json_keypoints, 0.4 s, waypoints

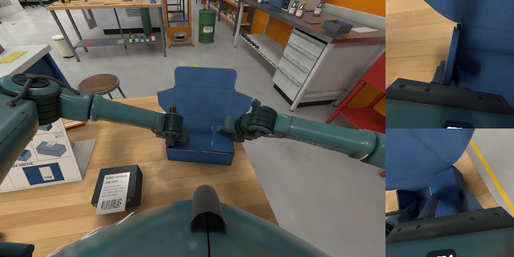R 510 -98 87, 52 25 -82, -4 -95 -32, 60. L 522 121 23, 47 16 -87, -4 -98 -20, 23. Base. Head 4 47. Camera 106 5 532, 68 5 -73, 7 -100 0
{"right": {"points": [447.9, -128.4, 185.2, 511.8, -60.6, 99.7, 508.5, -136.1, 74.5]}, "left": {"points": [465.5, 102.0, 127.3, 521.2, 100.1, 19.0, 523.0, 141.9, 27.5]}, "base": [0.0, 0.0, 0.000], "head": [0.070, 0.819]}

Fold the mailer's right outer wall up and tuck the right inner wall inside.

{"right": {"points": [450.2, -102.6, 161.0, 512.0, -72.4, 58.9, 509.6, -126.6, 55.9]}, "left": {"points": [464.4, 105.0, 112.9, 522.2, 104.0, 5.7, 523.8, 145.1, 14.4]}, "base": [-0.3, 0.1, 0.000]}
